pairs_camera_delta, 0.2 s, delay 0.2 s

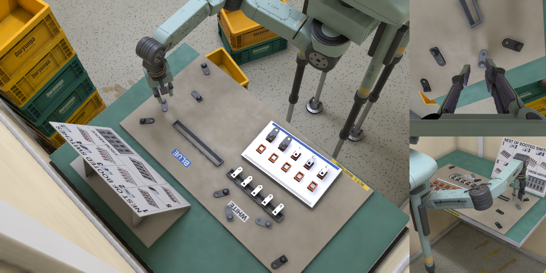R -142 -151 1528, 8 43 90, -95 32 -7, 31. Base. Camera 1376, -8 -43 -90

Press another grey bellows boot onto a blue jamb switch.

position x=-9 y=+12 z=+38 rotation rx=+0.8 ry=+3.3 rz=+7.1 | base forward=+0 left=+0 turn_left=+0.0
